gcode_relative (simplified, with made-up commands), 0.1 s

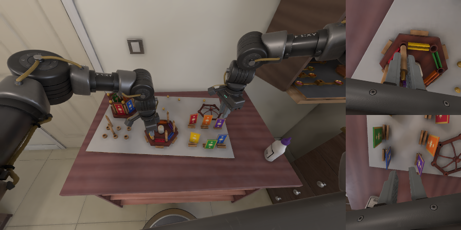R 501 -300 205, 0 0 -100, 99 16 0, 20. L 512 36 108, 0 0 -100, 98 19 0, 11. Base. Camera 128 -12 660, 65 -10 -75, -15 -99 0

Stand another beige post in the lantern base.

T2 G91 G1 X0.1 Y0.2 Z-1.6 A0.0 B0.0 C0.0 S0.3
